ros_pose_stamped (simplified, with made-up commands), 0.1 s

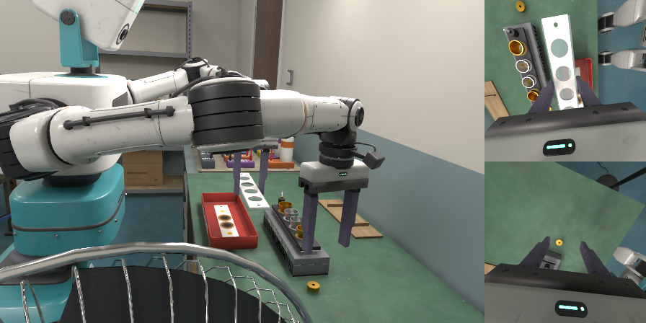R 559 -191 146, 0 0 -100, -98 -22 0, 77. L 454 87 160, 0 0 -100, -100 0 0, 55. Base. Camera 264 -806 483, 18 95 -26, 98 -17 5
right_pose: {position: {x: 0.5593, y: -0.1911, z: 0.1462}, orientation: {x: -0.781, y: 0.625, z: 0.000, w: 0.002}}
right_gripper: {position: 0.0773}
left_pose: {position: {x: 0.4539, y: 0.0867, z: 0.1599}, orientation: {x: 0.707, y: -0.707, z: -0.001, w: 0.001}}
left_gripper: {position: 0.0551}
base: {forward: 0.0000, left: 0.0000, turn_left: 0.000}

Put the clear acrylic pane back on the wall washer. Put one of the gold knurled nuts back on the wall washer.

right_pose: {position: {x: 0.5591, y: -0.1898, z: 0.1472}, orientation: {x: -0.781, y: 0.625, z: -0.001, w: 0.001}}
left_pose: {position: {x: 0.4530, y: 0.0871, z: 0.1610}, orientation: {x: 0.707, y: -0.707, z: 0.001, w: 0.001}}
left_gripper: {position: 0.0492}
base: {forward: 0.0024, left: 0.0001, turn_left: -0.027}
